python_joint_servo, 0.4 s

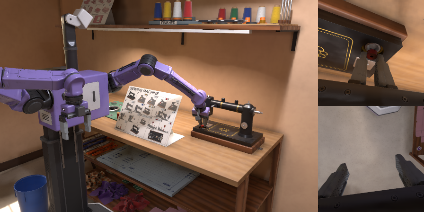R joints 151 58 49 129 -28 -101 90, 368 -211 1035, 0 0 -100, 0 100 0, 94. L joints 120 -1 -40 83 24 -46 82, 504 564 882, -8 45 -89, -98 -17 0, 19. Torso joints 708. Base. Camera 1244 -772 1445, -60 74 -29, 78 63 1
right.servo_j([2.634, 1.019, 0.855, 2.257, -0.489, -1.768, 1.562])
right.gripper.move(0.094)
left.servo_j([2.100, -0.014, -0.696, 1.455, 0.413, -0.795, 1.439])
left.gripper.move(0.019)
torso.move(0.708)
base.move(0.000, 0.000, 0.000)

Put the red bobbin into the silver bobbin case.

left.servo_j([2.084, -0.009, -0.694, 1.446, 0.414, -0.789, 1.444])
left.gripper.move(0.017)
